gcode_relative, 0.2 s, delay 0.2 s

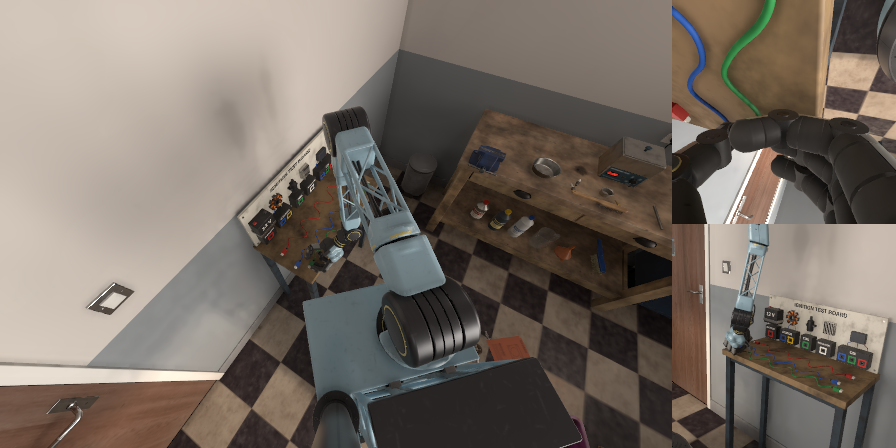R 476 180 18, -13 62 -77, -78 -54 -30, 28, tips 0 -55 176, 30 -25 126, 0 -4 168, -30 -2 169. Base. Head -13 58. Camera 7 188 1140, 51 -12 -85, -22 -98 0

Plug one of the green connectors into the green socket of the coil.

G91 G1 X0.1 Y0.1 Z-3.7 A0.0 B0.0 C-0.5 S27.6
